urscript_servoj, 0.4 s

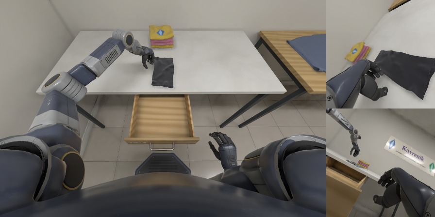R joints 66 -44 24 111 104 -98 -102, 233 -240 801, 77 20 -60, 62 -1 79, 34, tips 15 22 125, 21 71 126, 4 71 125, -12 72 122, -28 74 109. L joints 22 78 -73 55 74 -57 -6, 683 88 887, 2 -2 -100, -82 57 -3, 36, tips 15 -21 124, 21 -72 125, 4 -72 125, -13 -72 122, -27 -75 110. Torso joints 501. Base. Head 0 60. Camera 99 1 1346, 50 0 -87, 0 -100 0
servoj([1.1445, -0.7597, 0.4241, 1.9290, 1.8216, -1.7096, -1.7824]) # right
rq_move(164) # right
set_thumb([0.015, 0.022, 0.125]) # right
set_index([0.021, 0.071, 0.126]) # right
set_middle([0.004, 0.071, 0.125]) # right
set_ring([-0.012, 0.072, 0.122]) # right
set_little([-0.028, 0.074, 0.109]) # right
servoj([0.3793, 1.3541, -1.2753, 0.9575, 1.2894, -1.0024, -0.1008]) # left
rq_move(160) # left
set_thumb([0.015, -0.021, 0.124]) # left
set_index([0.021, -0.072, 0.125]) # left
set_middle([0.004, -0.072, 0.125]) # left
set_ring([-0.013, -0.072, 0.122]) # left
set_little([-0.027, -0.075, 0.110]) # left
set_torso([0.501])
set_base([0.000, 0.000, 0.0000])
set_head([-0.0015, 1.0483])

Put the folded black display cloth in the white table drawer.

servoj([1.1061, -0.6683, 0.2725, 2.1231, 1.6186, -1.5164, -1.5540]) # right
set_thumb([0.015, 0.022, 0.124]) # right
set_ring([-0.012, 0.073, 0.122]) # right
servoj([0.3792, 1.3532, -1.2757, 0.9573, 1.2891, -1.0017, -0.1010]) # left
rq_move(159) # left
set_thumb([0.015, -0.022, 0.124]) # left
set_middle([0.004, -0.072, 0.126]) # left
set_base([0.000, 0.000, 0.0001])
set_head([-0.0003, 1.0463])
